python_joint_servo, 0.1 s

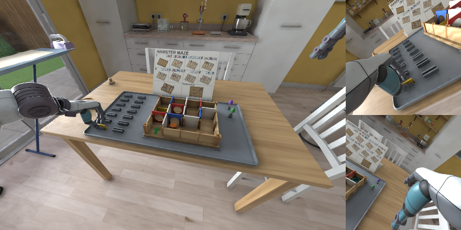R joints 128 67 -57 113 -102 95 -138, 693 -350 367, 0 0 -100, 100 0 0, 119, tips 21 -14 152, 30 130 154, 6 130 155. L joints 122 97 -95 129 59 -51 44, 591 463 48, 3 0 -100, -100 0 -3, 11, tips 21 -42 153, 29 -74 155, 6 -74 155. Torso joints 271. Base. Head 12 42. Camera 262 17 476, 73 15 -67, 21 -98 0
right.servo_j([2.232, 1.168, -0.988, 1.979, -1.785, 1.659, -2.410])
right.gripper.move(0.119)
right.move_thumb(0.021, -0.014, 0.152)
right.move_index(0.030, 0.130, 0.154)
right.move_middle(0.006, 0.130, 0.155)
left.servo_j([2.134, 1.689, -1.658, 2.252, 1.026, -0.892, 0.759])
left.gripper.move(0.011)
left.move_thumb(0.021, -0.042, 0.153)
left.move_index(0.029, -0.074, 0.155)
left.move_middle(0.006, -0.074, 0.155)
torso.move(0.271)
base.move(0.000, 0.000, 0.000)
head.move(0.209, 0.734)

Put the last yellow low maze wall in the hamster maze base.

left.servo_j([2.124, 1.687, -1.664, 2.250, 1.008, -0.879, 0.770])
left.gripper.move(0.009)
left.move_thumb(0.022, -0.046, 0.153)
left.move_index(0.030, -0.072, 0.155)
left.move_middle(0.006, -0.072, 0.155)
